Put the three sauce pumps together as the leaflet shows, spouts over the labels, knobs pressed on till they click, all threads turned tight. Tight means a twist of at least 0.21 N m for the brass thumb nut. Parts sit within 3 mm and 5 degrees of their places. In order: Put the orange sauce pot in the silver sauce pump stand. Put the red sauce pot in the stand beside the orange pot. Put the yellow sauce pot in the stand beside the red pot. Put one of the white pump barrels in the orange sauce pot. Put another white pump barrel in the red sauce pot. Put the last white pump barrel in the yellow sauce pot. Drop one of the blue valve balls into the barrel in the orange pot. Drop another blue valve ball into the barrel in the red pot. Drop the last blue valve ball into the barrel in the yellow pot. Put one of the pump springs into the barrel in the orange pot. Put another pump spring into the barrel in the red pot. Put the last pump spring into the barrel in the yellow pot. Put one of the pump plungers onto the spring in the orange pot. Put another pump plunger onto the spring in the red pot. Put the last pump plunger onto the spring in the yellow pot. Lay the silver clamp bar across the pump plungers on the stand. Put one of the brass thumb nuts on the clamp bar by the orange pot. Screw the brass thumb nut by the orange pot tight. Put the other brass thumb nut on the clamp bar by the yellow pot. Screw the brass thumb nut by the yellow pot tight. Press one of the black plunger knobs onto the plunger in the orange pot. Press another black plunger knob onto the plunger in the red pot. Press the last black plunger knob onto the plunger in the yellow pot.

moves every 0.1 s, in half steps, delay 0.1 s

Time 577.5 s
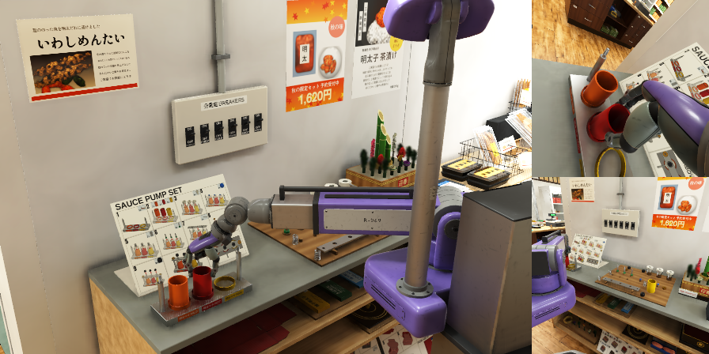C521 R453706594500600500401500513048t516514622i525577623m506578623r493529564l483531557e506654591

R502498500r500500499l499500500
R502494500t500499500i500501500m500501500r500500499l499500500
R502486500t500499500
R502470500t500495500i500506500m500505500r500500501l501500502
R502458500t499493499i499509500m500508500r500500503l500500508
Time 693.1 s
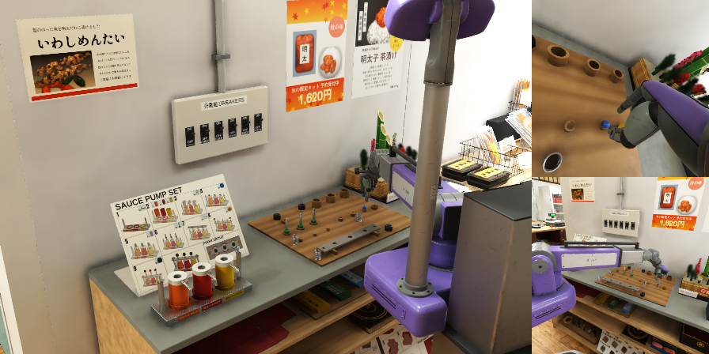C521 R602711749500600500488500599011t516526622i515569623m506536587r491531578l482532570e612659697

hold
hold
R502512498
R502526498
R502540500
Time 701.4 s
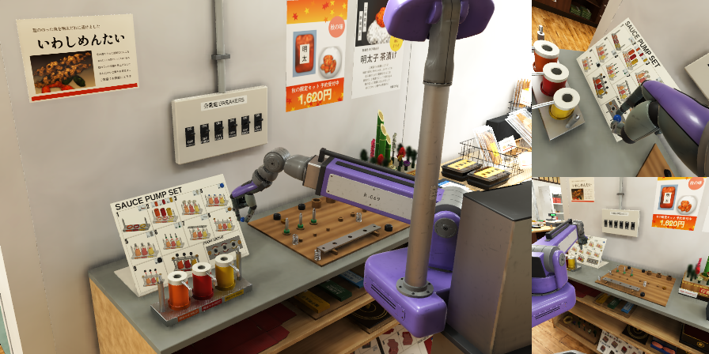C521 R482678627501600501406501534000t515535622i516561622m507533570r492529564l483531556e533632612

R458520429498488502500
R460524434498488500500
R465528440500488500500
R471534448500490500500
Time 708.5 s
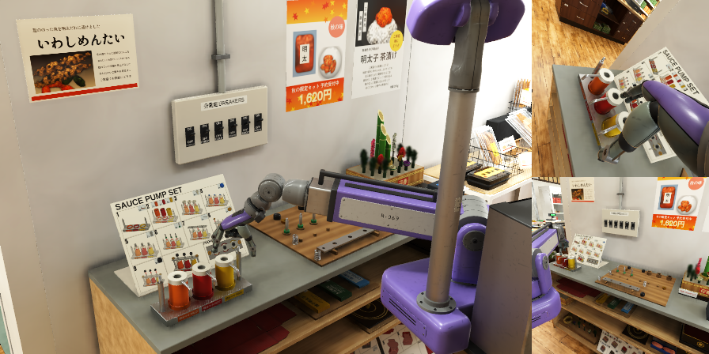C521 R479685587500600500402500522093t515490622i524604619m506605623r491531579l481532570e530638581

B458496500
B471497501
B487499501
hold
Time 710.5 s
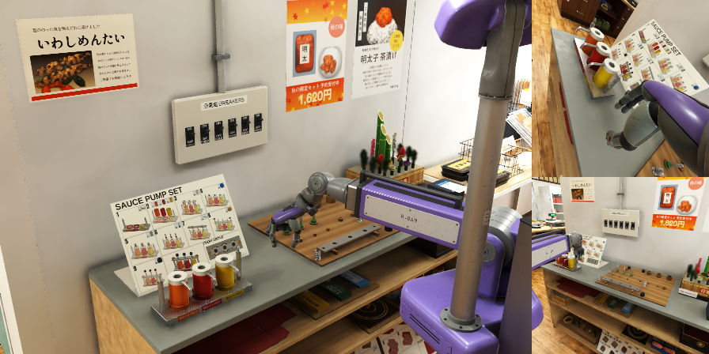C521 R516694618499600499402499520041t515518622i524574623m506575623r491531579l481532570e563645599

R573520584502504498500t500503499i499494500m500495499r500499497l501500498
R573522582500506498500t500498500i500499500m500499500r500500499l501500500
R573522582500506500500t500503500l500500501
R573526582500506500500t500503500r500500501
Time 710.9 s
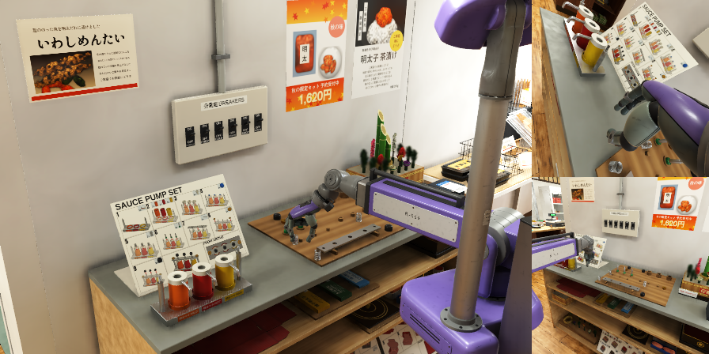C521 R530699635500600499403500523036t515520622i524570623m506571623r491531577l482532569e574648612

R572528576502506498500t500503500
R560528564
R545526549502504498500
R526528530
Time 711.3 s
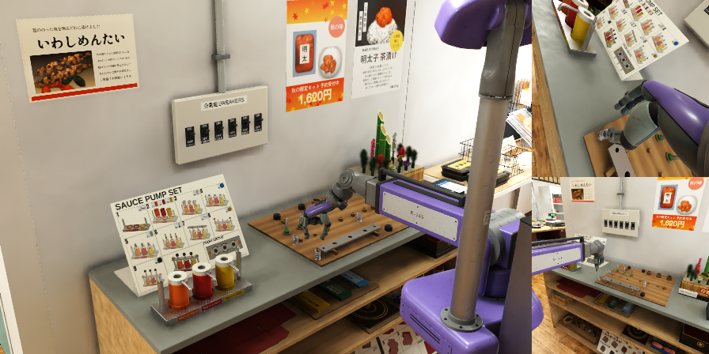C521 R542704648500600500403500526035t515522622i524572623m506572623r491531579l481532570e584652624

R513528513
R506520502500500500500
hold
hold
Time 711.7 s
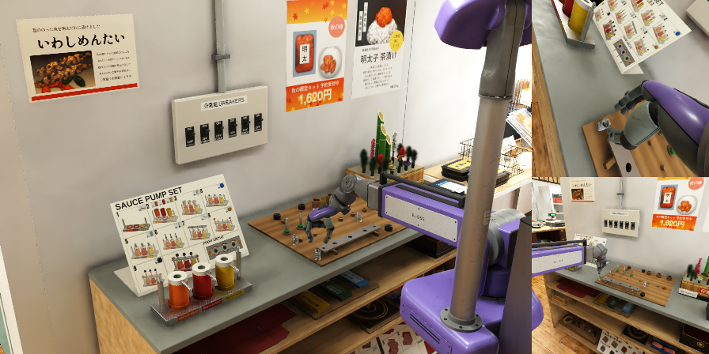C521 R545709652500600500404500527034t515522622i524572623m506572623r491531579l481532570e586657627

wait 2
R500512498
R500526498
R502538498
R502542498
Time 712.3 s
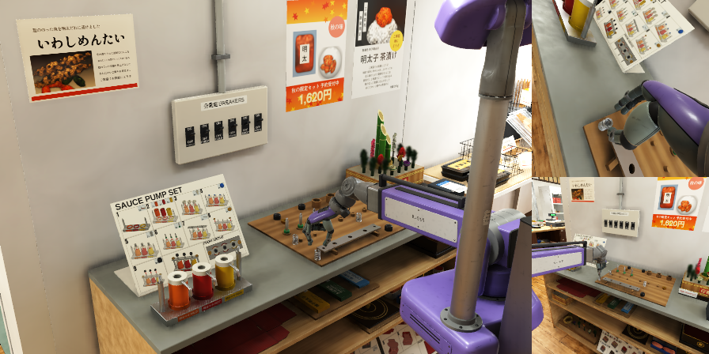C521 R545713652500600500404500527034t515522622i524572623m506572623r491531579l481532570e586659627

R502538500
R502530498
R502516498
hold
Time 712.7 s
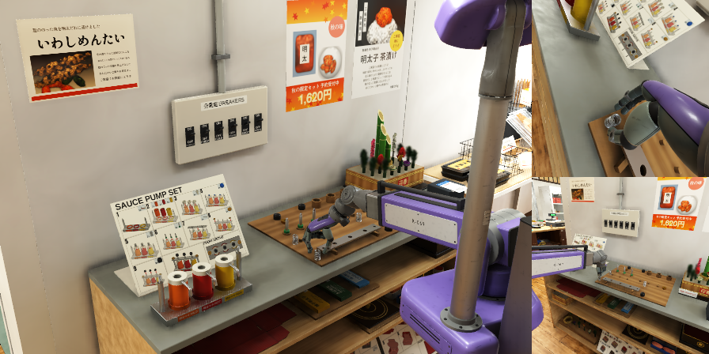C521 R545720652500600500404500527034t515522622i524572623m506572623r491531579l481532570e586665627

R502500500
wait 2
Rt500504500i500496500m500496500
Rt500505500i500494500m500495500
Rt500505500i500494500m500494500
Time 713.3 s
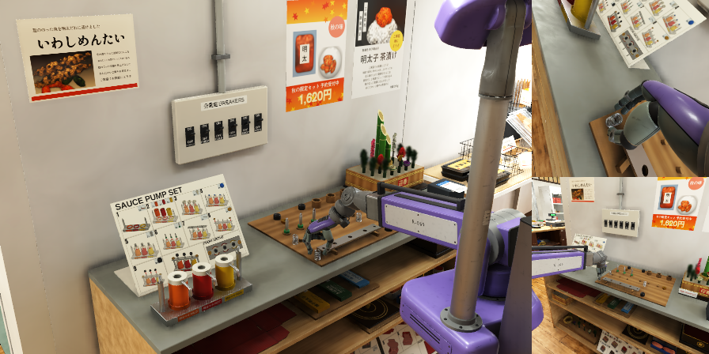C521 R545720652500600500404500527033t515523622i524571623m506572623r491531579l481532570e586666627

Rt500505500i500494500m500494500
Rt500504500i500494500m500495500
Rt500504500i500494499m501494500
Rt500504500i500495499m501494500
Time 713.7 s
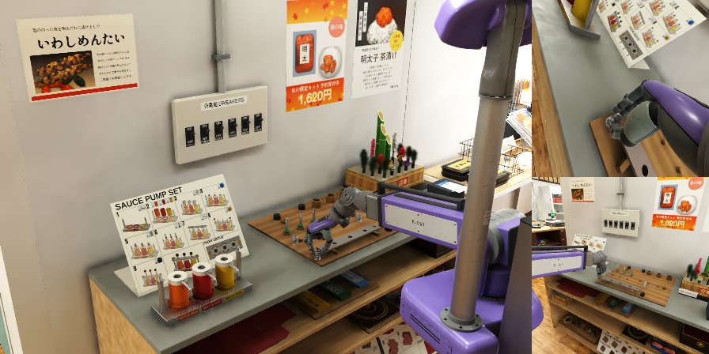C521 R545720652500600500404500527019t515529622i524564623m506564623r491531579l481532570e586666627

Rt500505500i500496499m500494500
Rt500502499i500502500m500499499
Rt501511496i499498499m499496497r500500497l501500499
Rt502519492i498494498m499492495r500499496l502499496
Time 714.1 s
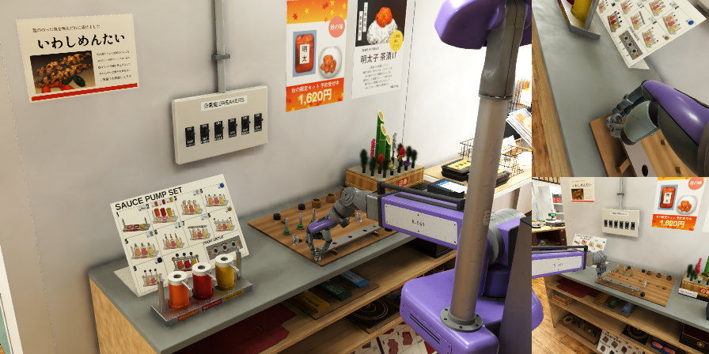C521 R545720652500600500404500527015t515530623i524561622m506560624r491531579l481532570e586666627

Rt502519493i498491498m499490496r500499496
Ri498491498m500490496r500499496l502500496
Ri498490498r500499496l502500496
Rt501517493m500490495r500499496l501500496
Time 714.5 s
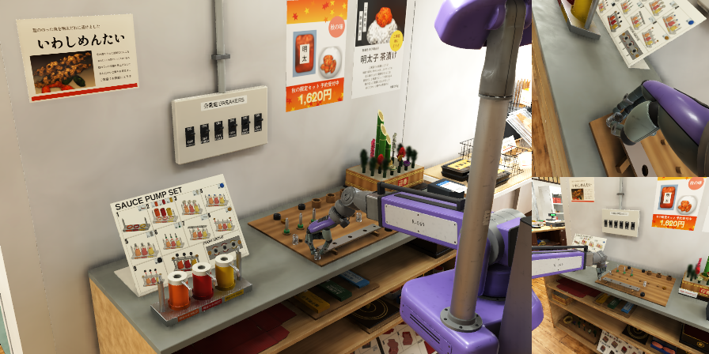C521 R545720652500600500404500527012t516533621i524562622m506560623r491530575l483531567e586666627

Rm499489495r500499496l501499496
Rt501518493r500499496l500499496
R500494500t501519492r500499496l500500496
R498482498t501520492i499490497r500499496
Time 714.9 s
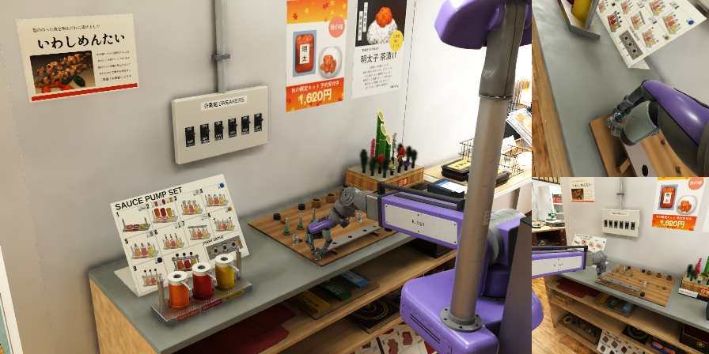C521 R545720652500600500404500527012t515533621i523560622m506559622r492529571l483530561e586666627

R492466494r500499496
R477452481r500500496l501500499
R456442465
R437438450500498500500
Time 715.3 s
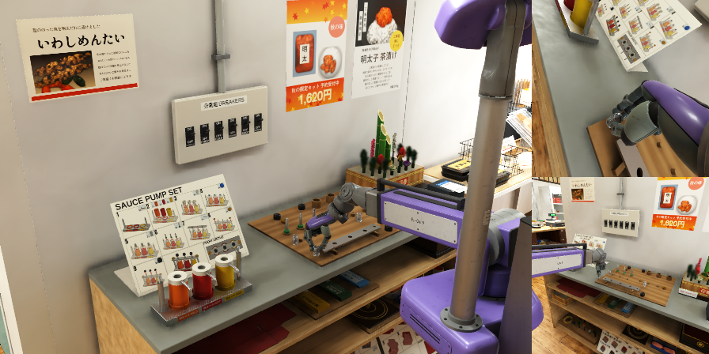C521 R543715650500600500404500527012t515533621i524560622m505560622r492528567l483531558e584662626

R423434443
R415436439t502520492r500500497
R414440435500498502500
R414448433
